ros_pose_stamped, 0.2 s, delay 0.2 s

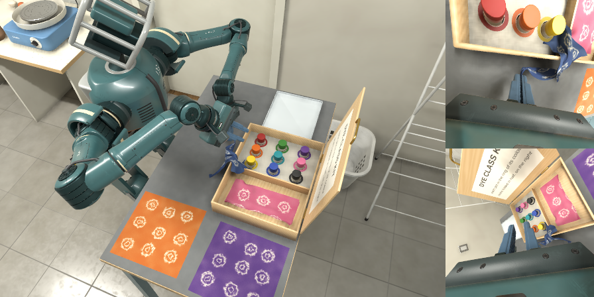R 488 -101 350, 53 45 -72, -19 -77 -62, 19. L 366 92 63, 21 -30 -93, -12 -95 28, 2. Base. Camera 708 -680 1091, -27 55 -79, 92 38 -5
right_pose: {position: {x: 0.4880, y: -0.1012, z: 0.3505}, orientation: {x: -0.910, y: 0.178, z: -0.235, w: 0.292}}
right_gripper: {position: 0.0189}
left_pose: {position: {x: 0.3658, y: 0.0925, z: 0.0625}, orientation: {x: 0.982, y: -0.045, z: 0.112, w: 0.146}}
left_gripper: {position: 0.0017}
base: {forward: 0.0000, left: 0.0000, turn_left: 0.000}

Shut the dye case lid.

right_pose: {position: {x: 0.5461, y: -0.0903, z: 0.3887}, orientation: {x: -0.854, y: 0.280, z: -0.270, w: 0.345}}
right_gripper: {position: 0.0194}
left_pose: {position: {x: 0.3659, y: 0.0926, z: 0.0627}, orientation: {x: 0.982, y: -0.045, z: 0.112, w: 0.146}}
left_gripper: {position: 0.0016}
base: {forward: -0.0002, left: 0.0000, turn_left: 0.000}
